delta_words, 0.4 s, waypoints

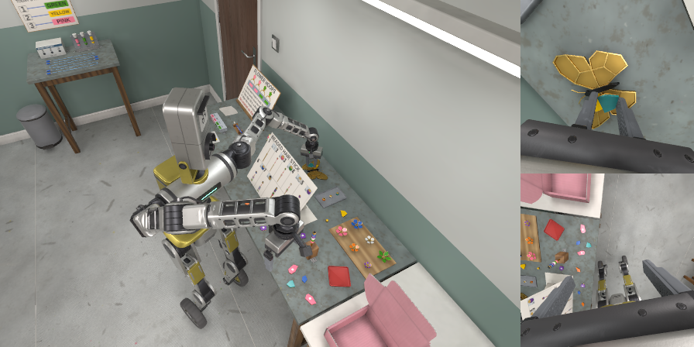R 68 830 460, 0 100 0, -68 0 -73, 110. L 290 1251 1245, 10 99 -4, -92 10 37, 31. Base. Camera 1296, 0 73 68, 100 0 0

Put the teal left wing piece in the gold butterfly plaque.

R right 0 L down 9 cw 1 close 6 B500500500
